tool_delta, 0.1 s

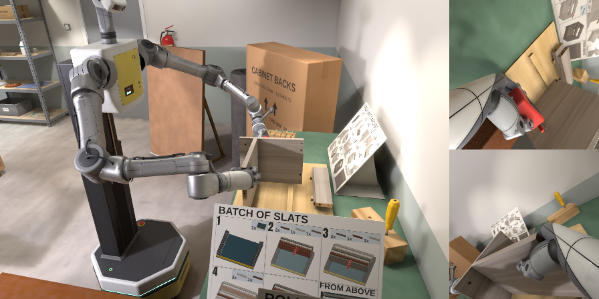R 63 584 982, 24 31 92, 97 -1 -25, 9, tips 17 38 134, 24 63 135, 6 64 135, -11 65 131. L 159 661 1343, -20 -7 -98, -36 -92 14, 35, tips 14 -25 133, 26 -78 136, 7 -76 135, -11 -62 129. Base. Camera 1509, -1 45 89, 100 3 0

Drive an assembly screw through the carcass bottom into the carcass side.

R500500505500500501491t501548471i497473486m500484493r500492497 L500500507500500505485t498452479i494538485m500519492r501497501 B500500500
